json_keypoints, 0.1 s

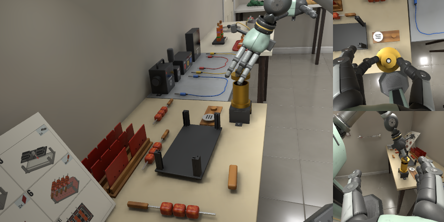R 365 -245 314, 22 96 -17, 97 -22 2, 126, tips 0 -75 145, 23 74 147, 0 74 147, -23 74 147. L 549 5 192, 43 -10 -90, -27 -96 -2, 40, tips 0 28 145, 23 -78 145, 0 -30 147, -23 -84 143. Base. Camera 544 911 515, 27 -85 -46, -96 -25 -12
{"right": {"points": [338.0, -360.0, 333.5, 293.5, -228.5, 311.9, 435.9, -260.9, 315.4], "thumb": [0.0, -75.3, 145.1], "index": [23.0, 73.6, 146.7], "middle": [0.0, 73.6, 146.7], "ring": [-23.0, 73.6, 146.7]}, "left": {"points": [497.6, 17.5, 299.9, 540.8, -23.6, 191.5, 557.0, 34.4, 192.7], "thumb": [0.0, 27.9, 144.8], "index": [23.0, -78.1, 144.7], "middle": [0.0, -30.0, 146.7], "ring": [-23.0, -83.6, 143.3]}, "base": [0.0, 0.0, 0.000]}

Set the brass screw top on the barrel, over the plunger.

{"right": {"points": [338.0, -360.5, 333.4, 293.5, -229.0, 311.8, 435.9, -261.3, 315.3]}, "left": {"points": [496.7, 17.3, 282.9, 542.0, -16.7, 174.8, 554.2, 26.8, 175.6], "thumb": [0.0, 1.5, 133.9], "middle": [0.0, 12.3, 127.5], "ring": [-23.0, -88.5, 139.7]}}
